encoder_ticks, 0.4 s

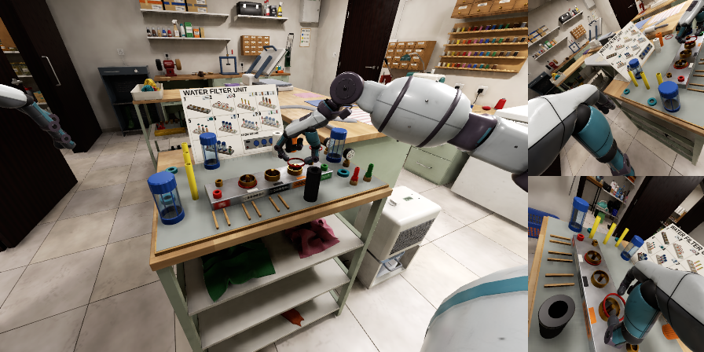R joints -4 85 53 109 101 -67 -16, 622 -533 85, 0 0 -100, 86 52 0, 30, tips 24 24 138, 24 92 140, 9 56 79. L joints 114 29 -43 95 75 -94 7, 797 49 226, 0 -1 -100, -65 76 -1, 119, tips 21 14 152, 30 -130 154, 6 -130 154. Torso joints 281. Camera 245 -59 392, 64 -56 -52, -66 -75 0
1999,3020,2652,3286,3192,1283,1861,30,24,24,138,24,92,140,9,56,79,3344,2373,1557,3124,2901,981,2123,119,21,14,152,30,-130,154,6,-130,154,281

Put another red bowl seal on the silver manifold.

1995,3019,2644,3285,3191,1291,1857,15,24,27,137,25,88,139,9,56,79,3344,2373,1557,3124,2901,981,2124,119,21,13,152,30,-130,154,6,-130,154,281
